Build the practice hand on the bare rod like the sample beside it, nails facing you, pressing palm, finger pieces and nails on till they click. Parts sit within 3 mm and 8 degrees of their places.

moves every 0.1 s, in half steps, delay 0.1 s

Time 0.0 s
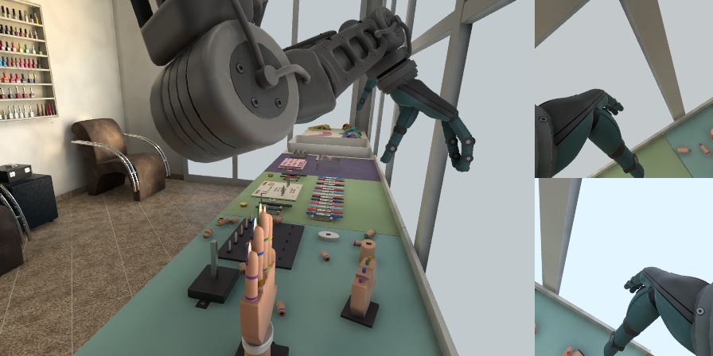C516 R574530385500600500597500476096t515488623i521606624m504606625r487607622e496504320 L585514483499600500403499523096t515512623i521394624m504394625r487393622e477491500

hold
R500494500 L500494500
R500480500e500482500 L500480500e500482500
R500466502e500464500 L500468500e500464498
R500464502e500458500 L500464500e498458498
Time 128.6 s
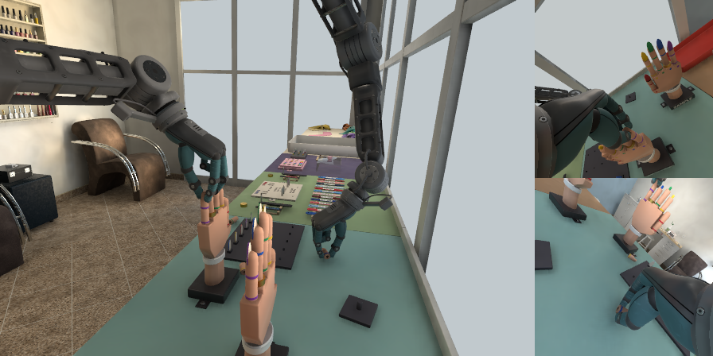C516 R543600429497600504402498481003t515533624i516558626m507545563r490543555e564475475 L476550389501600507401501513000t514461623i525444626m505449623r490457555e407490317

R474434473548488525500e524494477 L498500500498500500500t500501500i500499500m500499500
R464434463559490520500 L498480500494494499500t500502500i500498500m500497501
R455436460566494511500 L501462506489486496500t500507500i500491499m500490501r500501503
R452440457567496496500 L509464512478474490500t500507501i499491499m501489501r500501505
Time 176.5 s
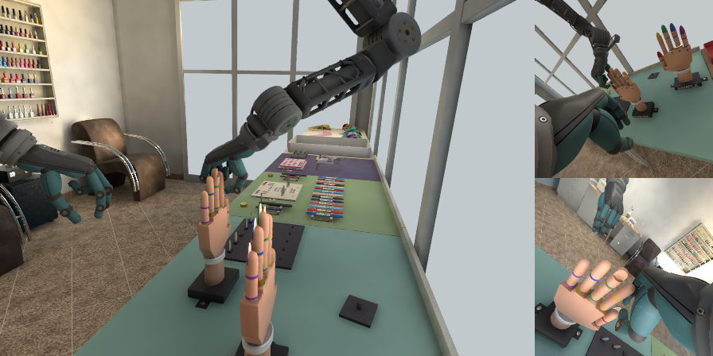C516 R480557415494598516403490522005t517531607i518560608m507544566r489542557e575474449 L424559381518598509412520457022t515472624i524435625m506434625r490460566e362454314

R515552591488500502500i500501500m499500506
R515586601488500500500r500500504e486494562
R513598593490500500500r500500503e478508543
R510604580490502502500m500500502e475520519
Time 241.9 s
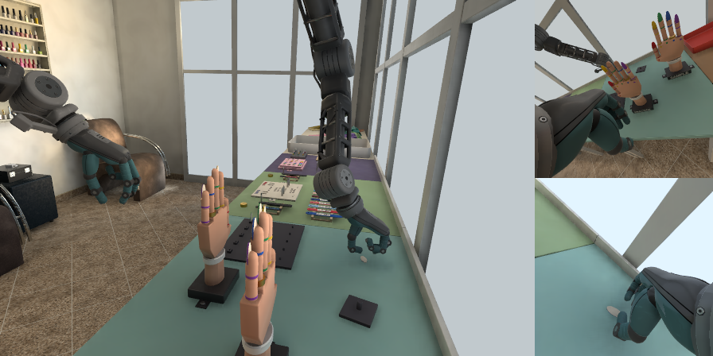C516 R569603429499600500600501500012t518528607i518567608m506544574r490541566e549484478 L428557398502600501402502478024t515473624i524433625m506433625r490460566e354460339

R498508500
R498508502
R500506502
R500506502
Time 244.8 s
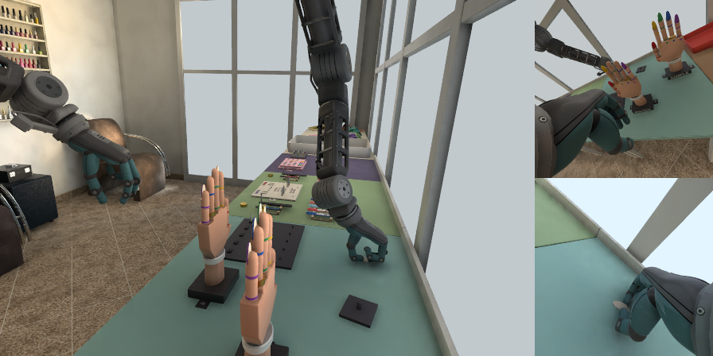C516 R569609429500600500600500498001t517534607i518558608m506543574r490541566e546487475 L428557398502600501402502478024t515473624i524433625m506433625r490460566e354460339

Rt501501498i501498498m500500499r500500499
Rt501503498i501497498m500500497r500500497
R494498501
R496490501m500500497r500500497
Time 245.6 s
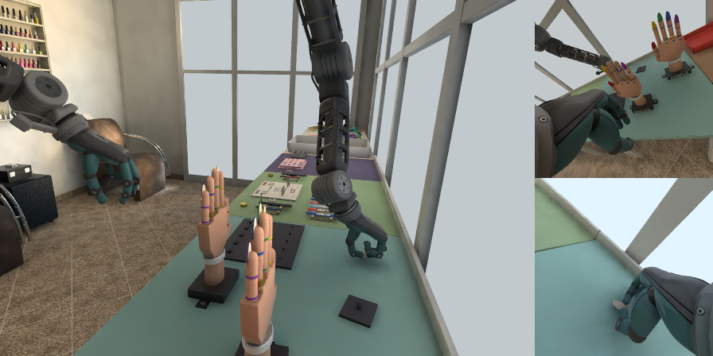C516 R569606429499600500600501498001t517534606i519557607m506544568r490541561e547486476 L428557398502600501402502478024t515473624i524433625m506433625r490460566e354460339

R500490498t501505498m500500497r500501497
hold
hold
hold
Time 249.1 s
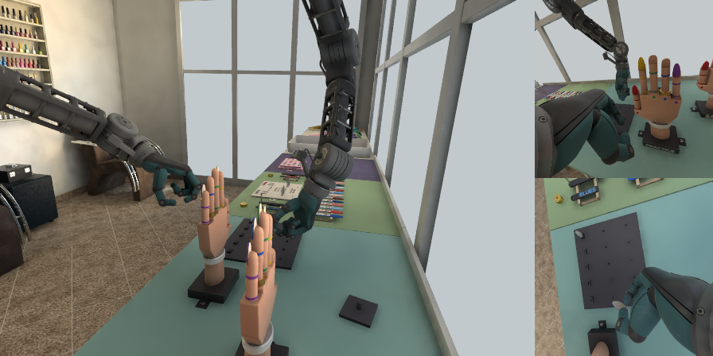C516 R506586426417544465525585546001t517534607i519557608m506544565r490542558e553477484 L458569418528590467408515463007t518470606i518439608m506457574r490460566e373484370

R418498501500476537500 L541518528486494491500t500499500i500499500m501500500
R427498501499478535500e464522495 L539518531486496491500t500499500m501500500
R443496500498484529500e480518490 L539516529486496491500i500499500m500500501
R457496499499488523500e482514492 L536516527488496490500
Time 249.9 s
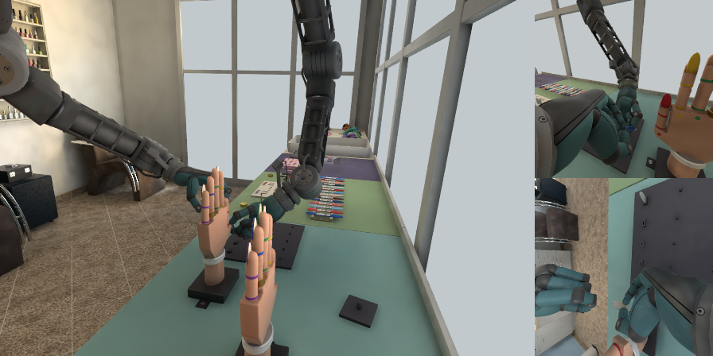C516 R482584425417510445480586546001t518534607i519557608m506544565r490542558e542484483 L475576430542577453413519454006t517468606i518438608m506457574r490460566e395492383

L517510513495498497500
L517508511495500497500
hold
hold
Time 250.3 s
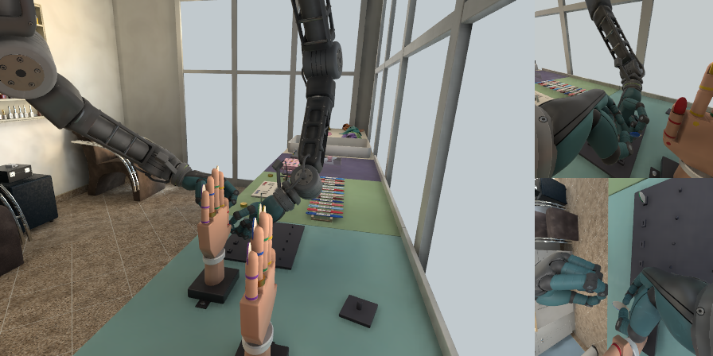C516 R482584425417510445480586546001t518534607i519557608m506544565r490542558e542484483 L480578432546573450415520451006t517468606i518438608m506457574r490460566e402494387

L498500500
hold
hold
hold
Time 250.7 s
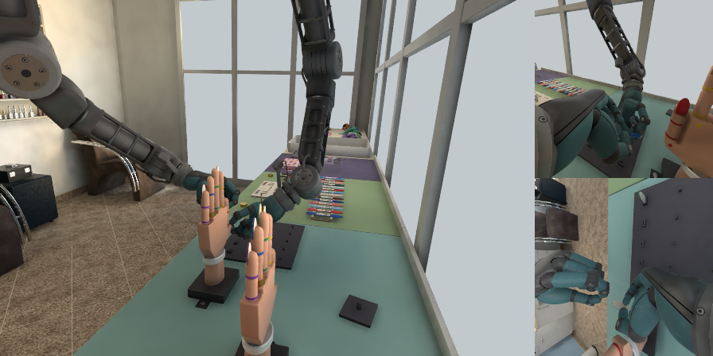C516 R482584425417510445480586546001t518534607i519557608m506544565r490542558e542484483 L480578433546573449415520451006t517468606i518438608m506457574r490460566e403494387

hold
L498500500
hold
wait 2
L502510489498494492500
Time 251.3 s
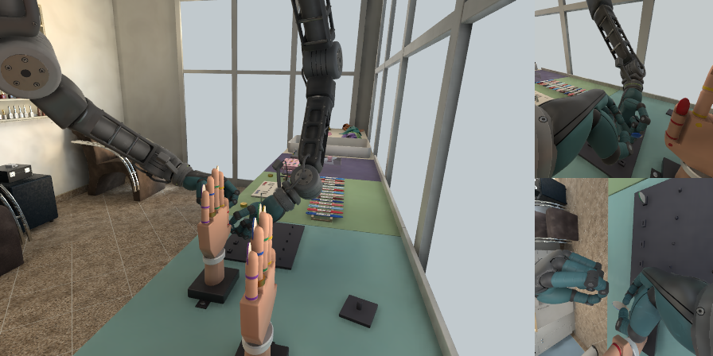C516 R482584425417510445480586546001t517534607i519557608m506544565r490542558e542484483 L480578433546573450415520452006t517468606i518438608m506457574r490460566e403493387

L506518480497490484500
L513524473495492485500
L518524478498496490500
L512516487
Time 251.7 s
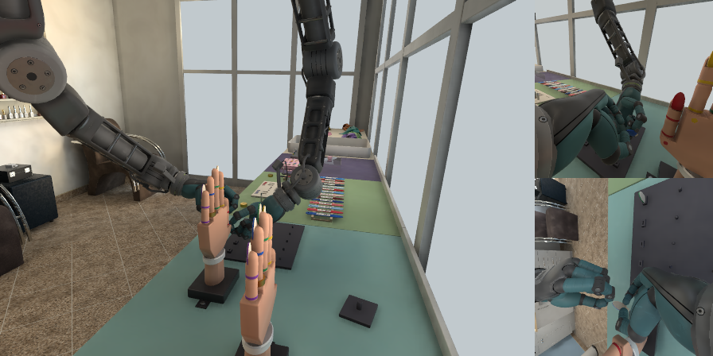C516 R482584425417510445480586546001t518534607i519557608m506544565r490542558e542484483 L481581429554568450419525447006t517468606i518438608m506457574r490460566e407496385

L505506495500500498500
hold
hold
Lt500495500i500505500
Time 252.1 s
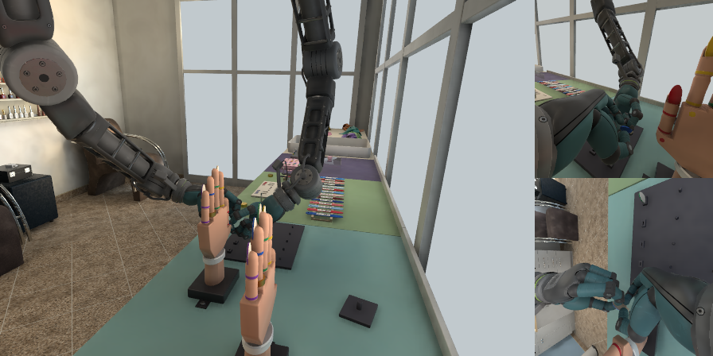C516 R482584425417510445480586546001t518534607i519557608m506544565r490542558e542484483 L483583428556567451420527446006t517468606i518438608m506457574r490460566e410496385

hold
Li500505500
Li501505500
Li501505500
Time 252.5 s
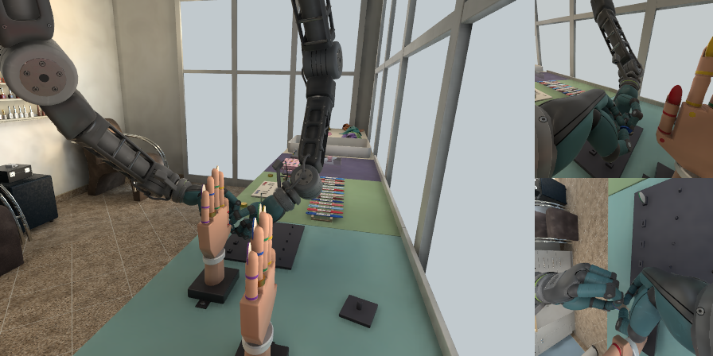C516 R482584425417510445480586546001t517534607i519557608m506544565r490542558e542484483 L483583428556567451420527446000t518464606i518442608m506457574r490460566e410496385

Lt500499500i501505500
Lt500502499i500501499
Ri501496498m500501499r500501499 Lt500498498i500503498m500500499r500500499
Lt501494497i501506496m500500497r500500497
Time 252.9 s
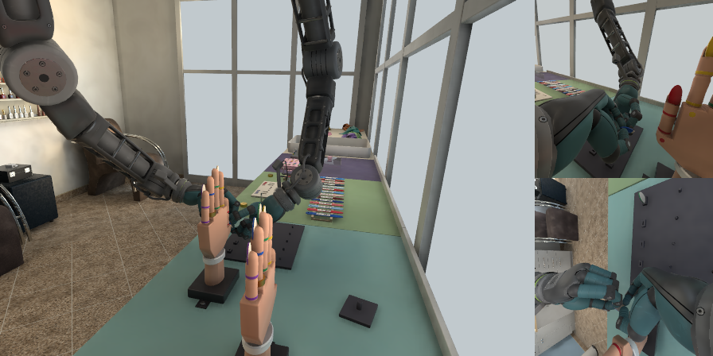C516 R482584425417510445480586546000t518538605i519555607m506544565r490542558e542484483 L483583428556567451420527446000t517464606i519447608m506457574r490460566e410496385

Rt500501500i500498499 Lt501493497i501507497
Rt499501502i500498502m500499510r500498509 Lm500500497r500500497
Lm500500497r500500497
Rt499503501i500498501 Lt500494498i501506497m500500497
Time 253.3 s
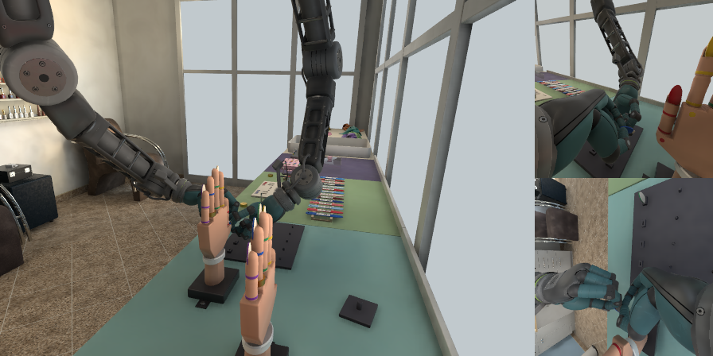C516 R482584425417510445480586546000t518539606i519552607m507543569r490541561e542484483 L483583428556567451420527446000t518462605i519449607m506457571r490460563e410496385

Rt500502500i500499500 Lm500500497r500500497
Rt500502498i500497498m500501500r500500499 Lm500500497r500499497
Rt501502498m500500497r500500497
Lt501494497m500500497r500499497
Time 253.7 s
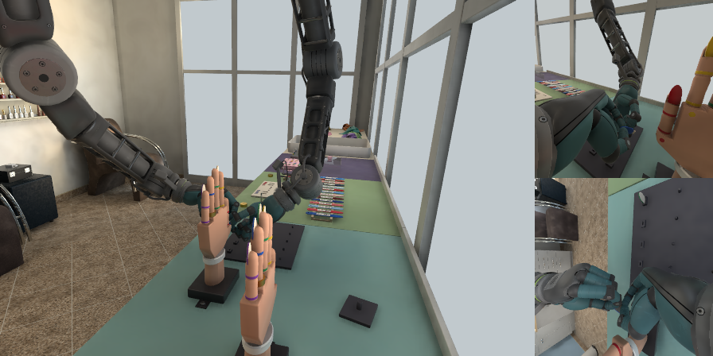C516 R482584425417510445480586546000t517540606i519552608m507544574r490540565e542484483 L483583428556567451420527446000t518462606i519449608m506457567r490459559e410496385

R502500502r500500498
R512498508t500499500i500501500r499500500
R521498514t500495501i499507500m500500502r500500502 Lm500499498r500499499
R526498519t500492502i499510500r500500503
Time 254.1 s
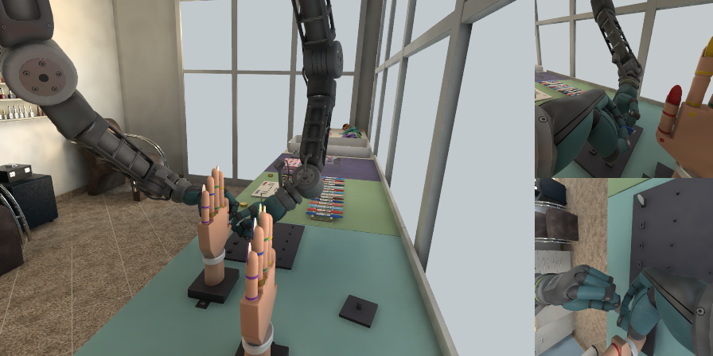C516 R484584426417510445480586546000t518539606i519552608m507543571r490540563e542483484 L483583427556567451420527446000t518462606i519449608m506457564r490458556e410496385

R526496519t500493500i499509500 L496496503502500502500
R524496516m500500502 L480484514509504504500
R519498512 L465470519518510507500
R512498510 L459454509531516510500
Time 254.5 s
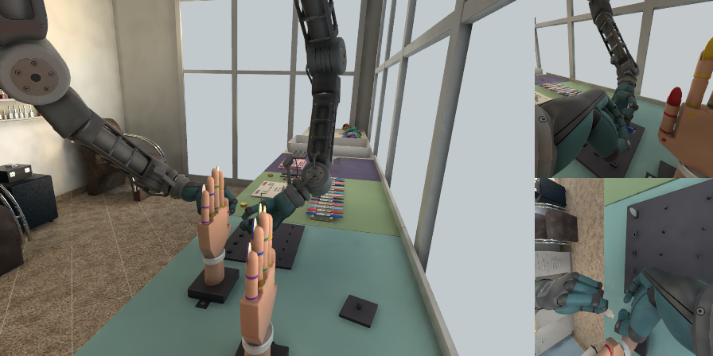C516 R489583430417510445480586546005t518532606i518562608m507543574r490540566e545481485 L480581430553570453418528449000t518462606i519449608m506456563r490458556e407496384

R508500507 L461444490540520514500
R505486503500502498500 L465436470544522515500
R501460506497506495500 L471430457548524516500e398464452
R502440508495514487500 L476424446552526516500e402454451
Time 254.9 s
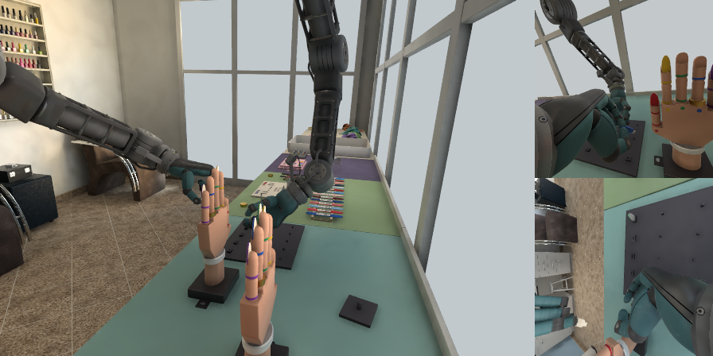C516 R491580431417511446481587546006t518532606i518562608m507543575r490540566e546479487 L471569427538588470409530472000t518462606i519449608m506456563r490458556e388492376

R496422509490528473500 L480416433555528517500
R494414509484540462500e554430525 L486414421557528519500
R489428506481546457500e533448520 L496414413559530518500
R484452503480548455500 L512420410557528517500
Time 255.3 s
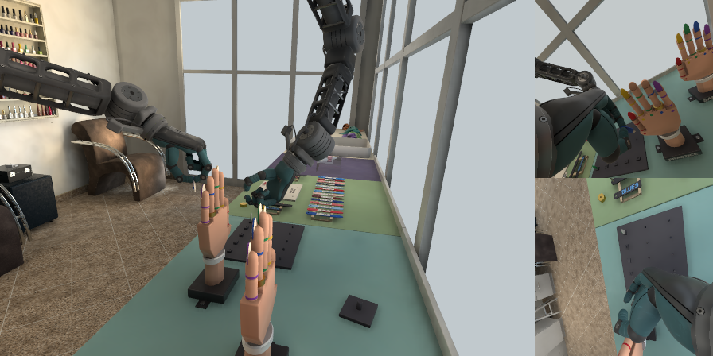C516 R490564434410527464512591539006t518532606i518562608m507543575r490540566e557466492 L466552413521598504402521503000t518462606i519449608m506456563r490458556e368481364

R481472498480548455500 L533436415544520513500
R481486498480548455500 L549458433528514508500
R477498497480548453500 L545488462513508505500
R473506496480548453500 L534510485
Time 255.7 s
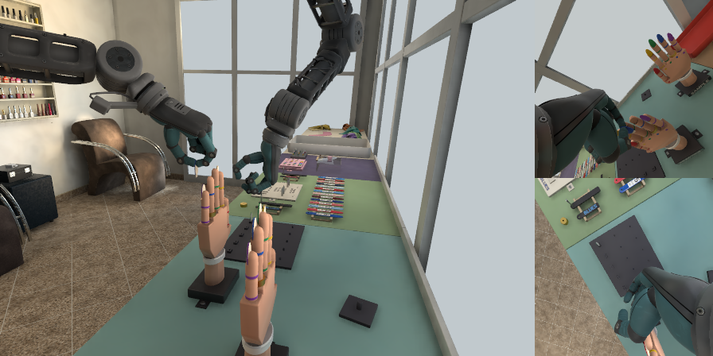C516 R486560435416553491552584514006t518532606i518562608m507543575r490540566e556464495 L473540398515594529403509521000t518462606i519449608m506456563r490458556e365478349

R470512494480548453500 L516512497
R468516492482548453500 L504504499
R461520490482548453500
R456526487480548453500
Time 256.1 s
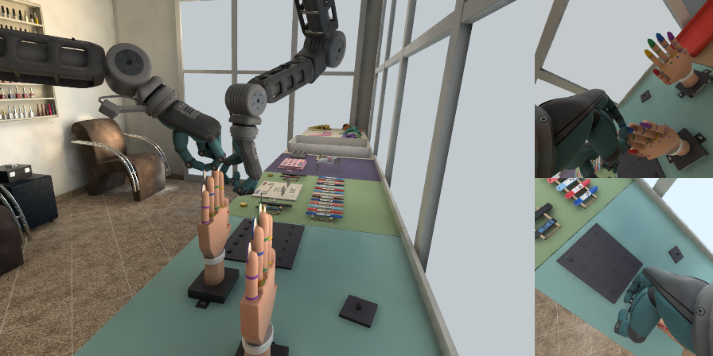C516 R480563435439579508577561479006t518532606i518562608m507543575r490540566e544474494 L476542396515594530403508521000t518462606i519449608m506456563r490458556e369481348

R452530484480548453500
R445530479482548453500
R435532473482546455500 L500500500
R430530470484542461500
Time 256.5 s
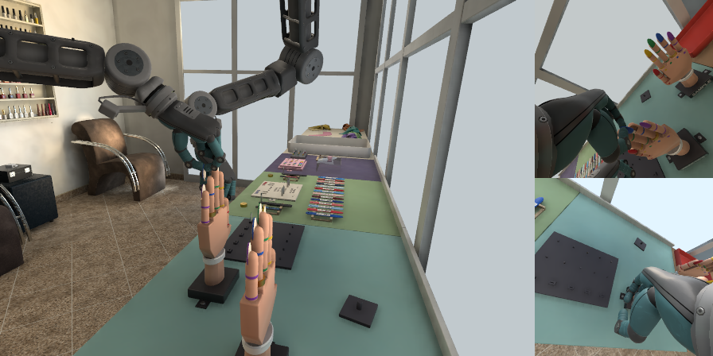C516 R469570431474596511578528444006t518532606i518562608m507543575r490540566e527484489 L476542397515594530403508521000t518462606i519449608m506456563r490458556e369481348

R436520468488530472500
R450512474492518483500
R475506487
R493502497 Lt500493497i501507496m500499500r500499500
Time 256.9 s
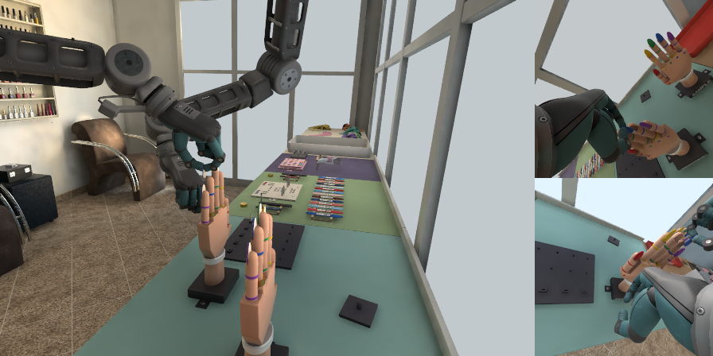C516 R458575425495600506569508428006t518532606i518562608m507543575r490540566e511491480 L476542396515594530403508521000t518462606i519449608m506456563r490458556e369481348

hold
hold
L504502497
R500500500 L507504496502500500500
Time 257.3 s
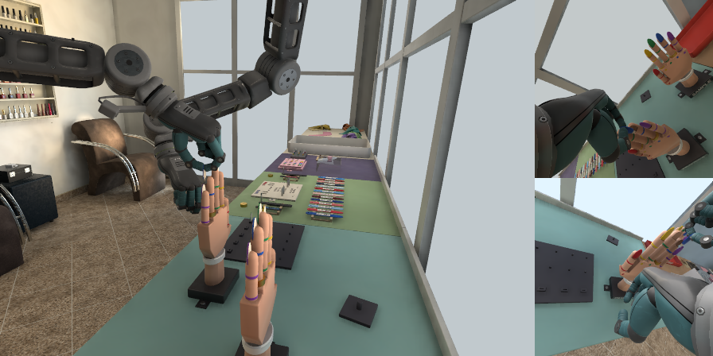C516 R457575425494600506569508428006t518532606i518562608m507543575r490540566e510491479 L476542397515594530403508521000t518461606i519449608m506455563r490457556e369481348

L507504496502502502500
L505502497502502502500
L504502499
hold
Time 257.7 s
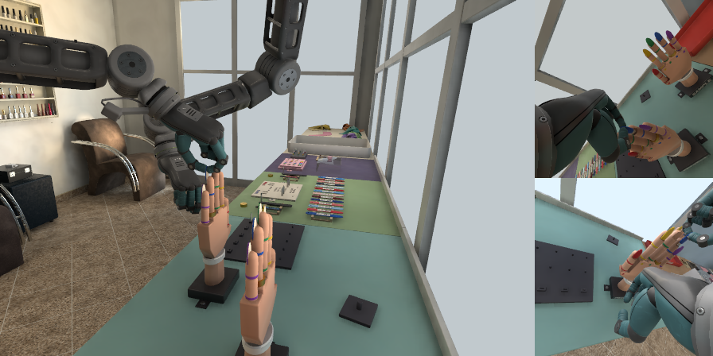C516 R458575425494600506569509428006t518532606i518562608m507543575r490540566e510491479 L478542396514594531403508522000t518461606i519449608m506455563r490457556e370482348

L500500500
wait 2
L502500500
hold
L500502502
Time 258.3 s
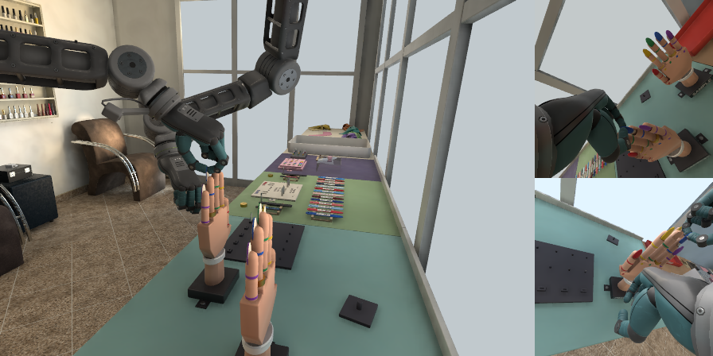C516 R457575425494600506569509428006t518532606i518562608m507543575r490540566e510491479 L478543396514594531403508522000t517461606i519449608m506455563r490457556e370482348

L500504502
L500506500
hold
L500502500
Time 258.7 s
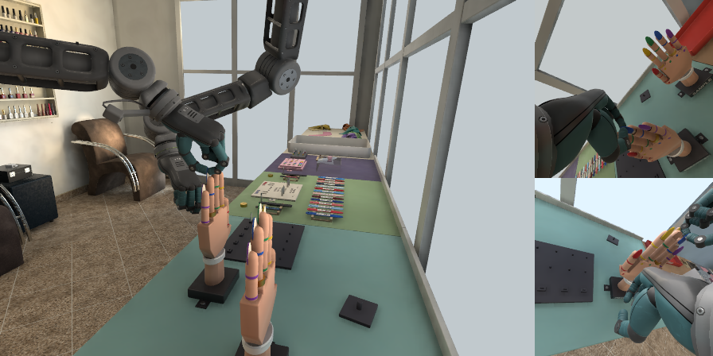C516 R458575425494600506569509428006t518532606i518562608m507543575r490540566e510491479 L478543396514594531403508522000t517461606i519449608m506455563r490457556e370482348

L500502500
hold
hold
L500506500
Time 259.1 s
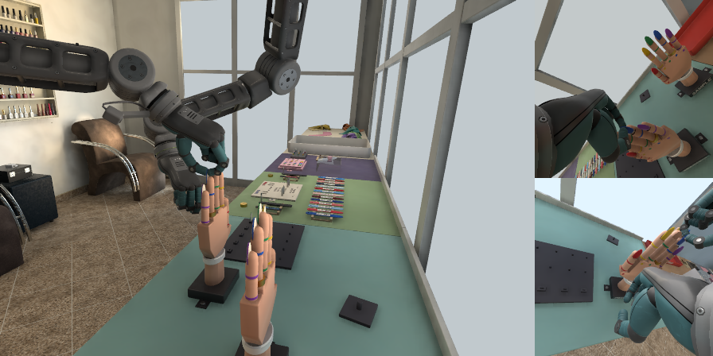C516 R457575425494600506569509428006t518532606i518562608m507543575r490540566e510491479 L478544396515594531403508522000t517461606i519449608m506455563r490457556e370482348

L500510500
L498512498
L496516499
hold
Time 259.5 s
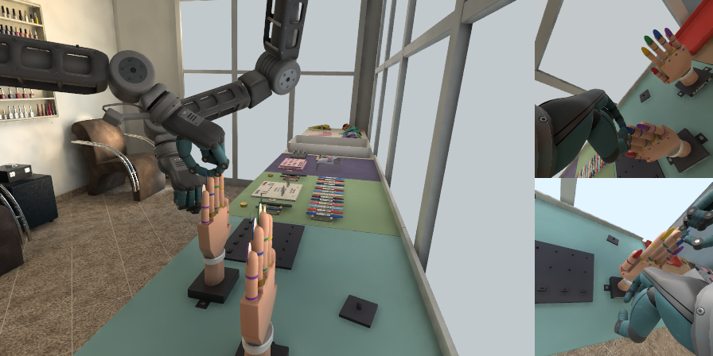C516 R457575425494600506569509428006t518532606i518562608m507543575r490540566e510491479 L478545396515594531403508522000t517462606i519449607m506455563r490457556e370482348

hold
L498506500
L500500500t502492495i501505499
hold
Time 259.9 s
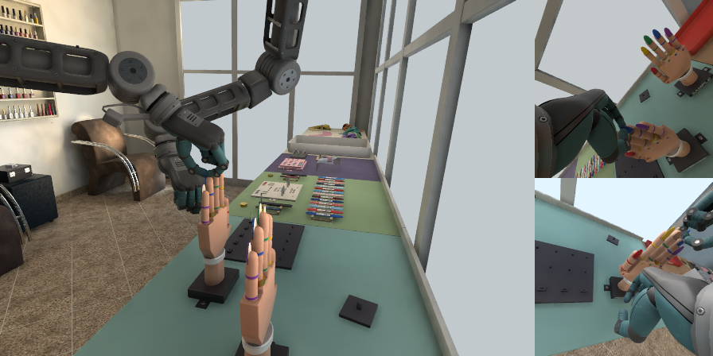C516 R458575425494600506569509428006t518532606i518562608m507543575r490540566e510491479 L478545396515594531403508522000t517463607i520450606m506455563r490457556e370482348

hold
hold
L500502500t501496498i500503499
L500500500t499500500i499500500
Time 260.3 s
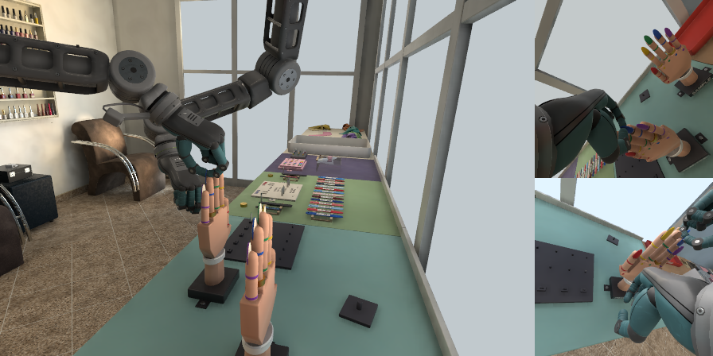C516 R457575425494600506569509428006t518532606i518562608m507543575r490540566e510492479 L478545396515594531403508522000t517462606i520450607m506455563r490457556e370483348

Lt500502500i500498500
L500498500498500500500t500504500i500496500
L500490500491500504500t501508501i500489501m500501503r500501502
L502482500483498506500i499490501m500501506r500501505
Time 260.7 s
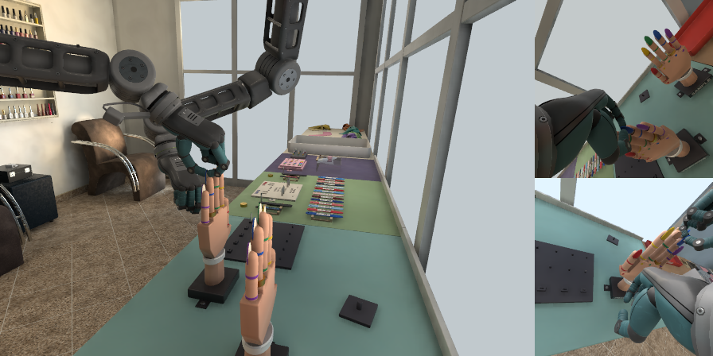C516 R457575425494600506569509428006t518532606i518562608m507543575r490540566e510491479 L478544396514595530403507522000t517465607i520447607m506455563r490457556e370483349

L506480499477498507500t500502500i498493501r500501505
L508482498473500508500m500500506r500501505
L512488498471500508500t500498499m500500505r500501505
L514496497473500508500m500501505r500502504
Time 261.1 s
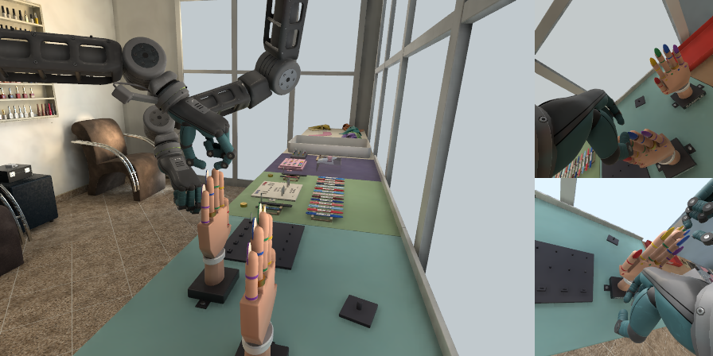C516 R457575425494600506569509428006t518532606i518562608m507543575r490540566e510491479 L479540395509599512402506520007t517469607i518438608m506456570r490458562e372485355

L512502498481500506500r500501503
L506504499489500504500
hold
L502500500
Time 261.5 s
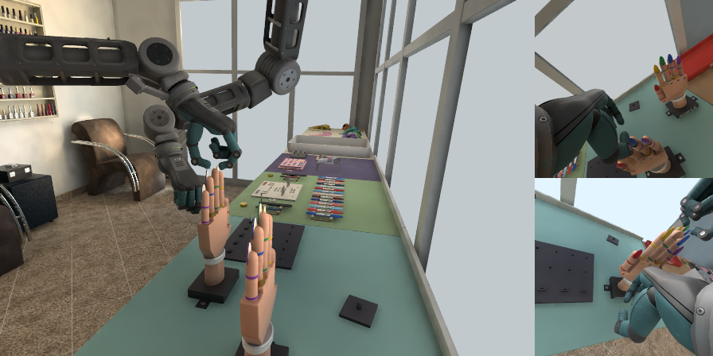C516 R457575425494600506569509428006t518532606i518562608m507543575r490540566e510491479 L481541394505600499402505520006t517468606i518438608m506457574r490460566e376487361

hold
L500500500
hold
L498506500500500498500
L498512500
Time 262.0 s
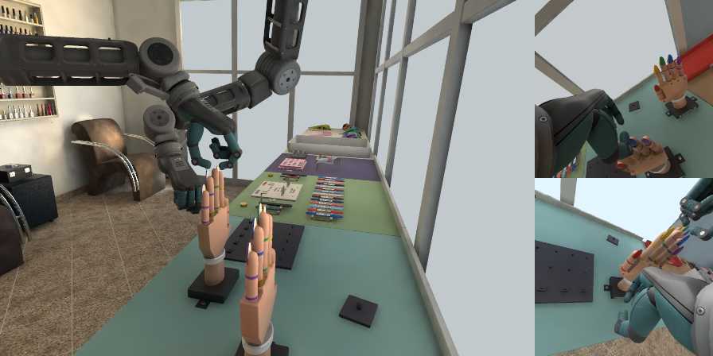C516 R457575425494600506569509428006t518532606i518562608m507543575r490540566e510491479 L481541394505600499402505520006t517468606i518438608m506457574r490460566e376488361

L496514503
L495514503
L492516502
L490518502
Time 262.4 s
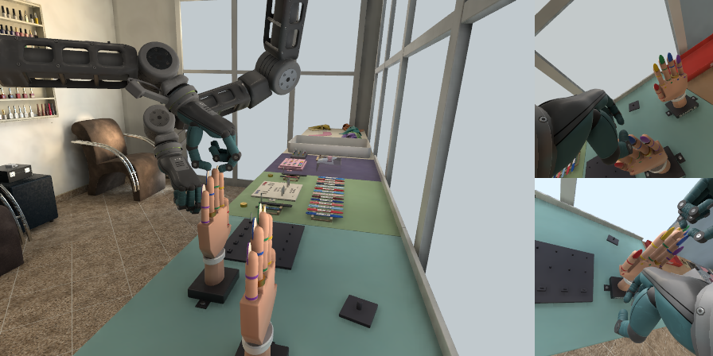C516 R458575425494600506569509428006t518532606i518562608m507543575r490540566e510491479 L481542394506600499402506520004t517466604i518438608m506457574r490460566e376487361

L492516502t501504504
L496514501t501505506
L504506499t501507507
L510498498
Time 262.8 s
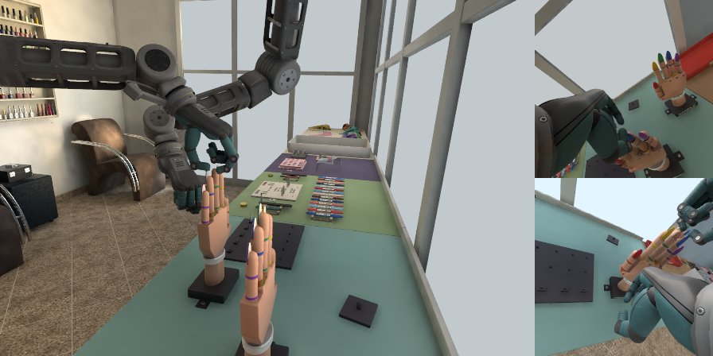C516 R457575425494600506569509428006t518532606i518562608m507543575r490540566e510491479 L480543395506600499402506520002t518464602i518438608m506457574r490460566e375487361

L510494498t500508507
L505492497
hold
L500498500t500502501
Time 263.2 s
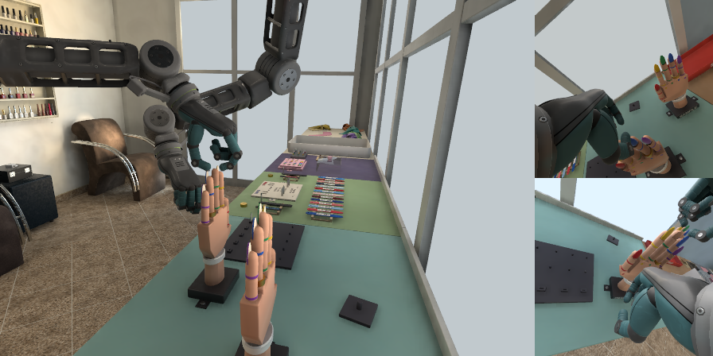C516 R458575425494600506569508428006t518532606i518562608m507543575r490540566e510492479 L481541394505600499402505520008t518471609i518438608m506457574r490460566e377488361

Lt500501500
Lt500500499
Lt500497498
L500490500t500496497
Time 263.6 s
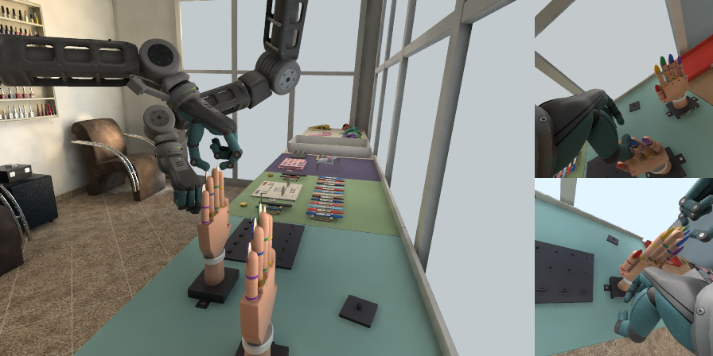C516 R457575425494600506569509428006t518532606i518562608m507543575r490540566e510491479 L481541394505600499402505520010t518472610i518438608m506457574r490460566e376488361

L500482500
L500488500
L500496500
hold
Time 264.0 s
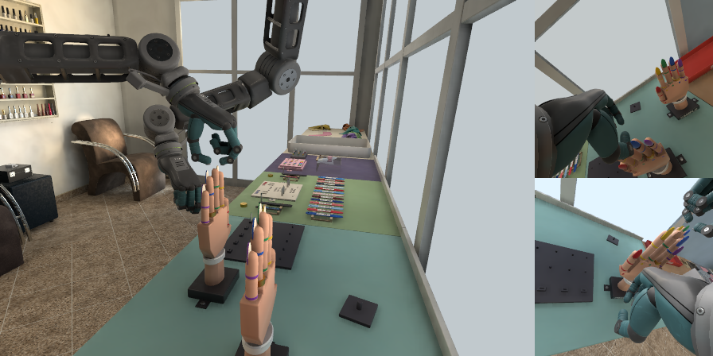C516 R457575425494600506569509428006t518532606i518562608m507543575r490540566e510491479 L481538394505600499402505519006t518469607i518438608m506457574r490460566e376487361

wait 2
Lt500503504i499496506m500500505
Lt500514513i498482515m499497520
Lt501531518i503467517m498476542
Lt499535513i505464509m499445545
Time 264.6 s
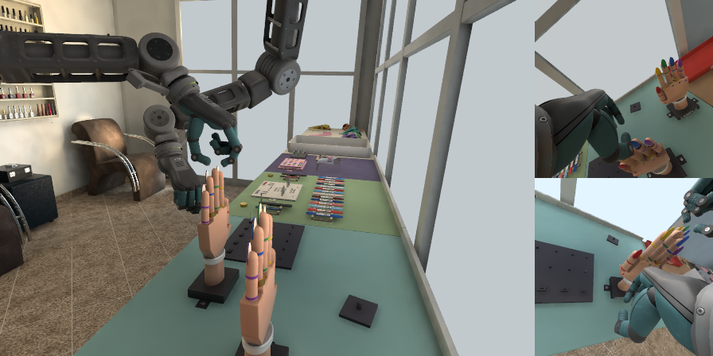C516 R458575425494600506569509428006t518532606i518562608m507543575r490540566e510491479 L481538394505600499402505520013t518472612i517432616m506457581r490460566e376487362

Lt498528504m501446530
Lt497516498i504489498m502459509
Lm501482500
hold
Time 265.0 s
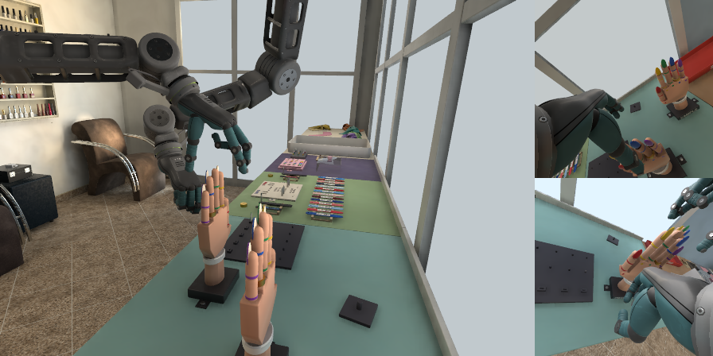C516 R457575425494600506569509428006t518532606i518562608m507543575r490540566e510491479 L481538394505600499402505520096t516509624i522396625m506401626r490460566e376487362

Lt499494501i501505501m500506499
L498502498502502500500t499489501i501512501m500511499
L497502495504504499500t500485501i500513501m500511500
L494502493506506499500t500488500i500511500m500513500
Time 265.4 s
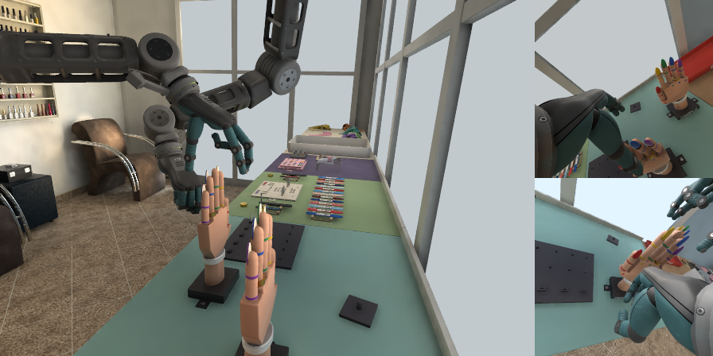C516 R458575425494600506569509428006t518532606i518562608m507543575r490540566e510491479 L481538394506600500402505520090t515506624i524401626m506401625r490460566e376487361

L494502491508508498500t500489500i500511500m500512501
L494502491508510498500t500488500i500511500m500512500
L494500491508510500500t500487500i500511500m500512500
L492500491510510500500t500489500i500511500m500512500
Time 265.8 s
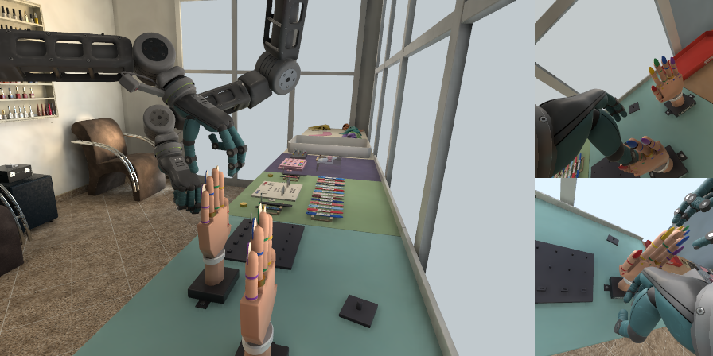C516 R457575425494600506569509428006t518532606i518562608m507543575r490540566e510491479 L480539393507600505404505526060t515491625i524416626m506416626r490460566e374486360

L492502489510512500500t500491500i500512500m500512500
L491502488512514500500t500491500i500512500m500511500
L494502489514514499500t500492500i500506500m500506500
L491504488512514500500t500497500i500504500m500504500
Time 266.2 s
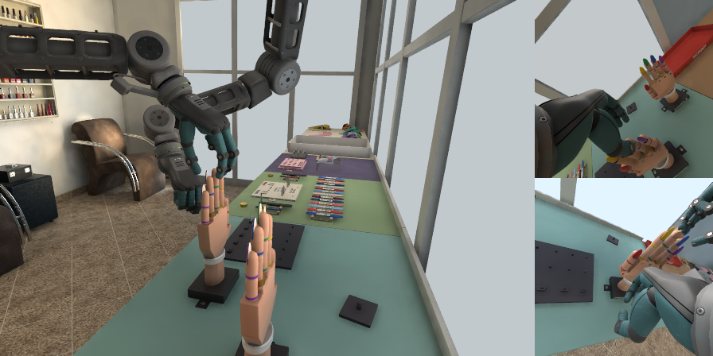C516 R458575425494600506569509428006t518532606i518562608m507543575r490540566e510491479 L478539391508599512406503535033t515478625i524430626m506430626r490460566e372484359

L491504488512514500500
L492502491514514499500t500496499i500504499m500503499r500500499
L494502491512514500500t500498500i500501500m501500500r500500501
L494504493510514500500
